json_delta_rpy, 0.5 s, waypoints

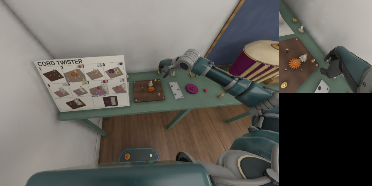R 561 -172 880, 5 2 -100, 91 42 6, 14, tips 15 27 124, 15 67 125, 7 43 74, -10 40 65, -22 40 59. Base. Camera 122 -7 1360, 53 -2 -85, -4 -100 0

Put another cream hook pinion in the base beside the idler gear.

{"arm": {"position": {"x": 73.1, "y": -108.5, "z": -3.8}, "rotation": {"roll": 0.9, "pitch": -1.0, "yaw": -9.8}, "thumb": {"thumb_x": 0.1, "thumb_y": 0.1, "thumb_z": 0.0}, "index": {"index_x": -0.2, "index_y": -0.9, "index_z": 0.4}, "middle": {"middle_x": -0.1, "middle_y": -0.2, "middle_z": 0.0}, "ring": {"ring_x": 0.0, "ring_y": 0.1, "ring_z": 0.3}, "little": {"little_x": 1.0, "little_y": -1.0, "little_z": 1.1}}, "base": {"forward": -0.1, "left": -0.1, "turn_left": 0.0}}
